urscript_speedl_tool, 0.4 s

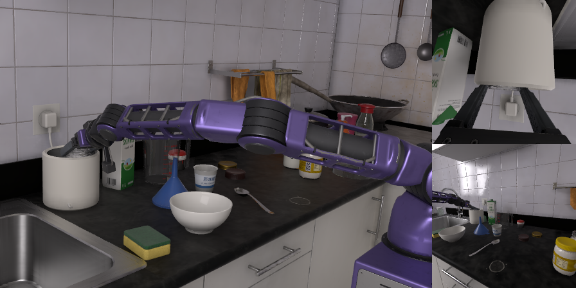R -336 334 1233, -53 48 70, -80 0 -60, 61. Camera 473, 2 23 97, 100 -7 0

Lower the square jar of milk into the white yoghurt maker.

speedl(in_tool([0.000, 0.000, 0.000, 0.00, 0.00, 0.00]), a=5)
rq_move(94)
